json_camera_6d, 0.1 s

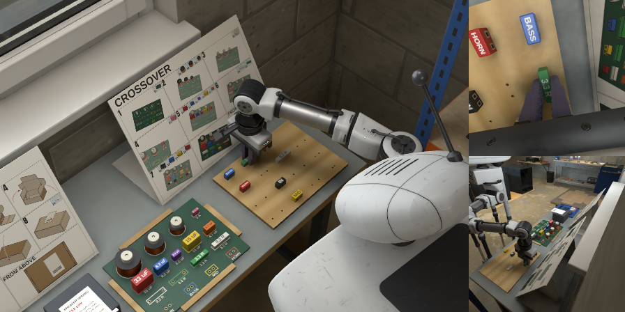R 37 5 1785, 1 63 78, -70 -55 45, 11. Base. Camera 2180, 0 -63 -77
{"arm": {"position": [0.037, 0.005, 1.785], "rotation": [-0.715, 0.545, -0.439, -0.699, -0.552, 0.454], "gripper": 0.011}, "base": [0.000, 0.000, 0.000]}

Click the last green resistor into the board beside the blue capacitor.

{"arm": {"position": [0.036, 0.000, 1.776], "rotation": [-0.715, 0.544, -0.438, -0.699, -0.552, 0.455], "gripper": 0.000}, "base": [0.000, 0.000, 0.000]}
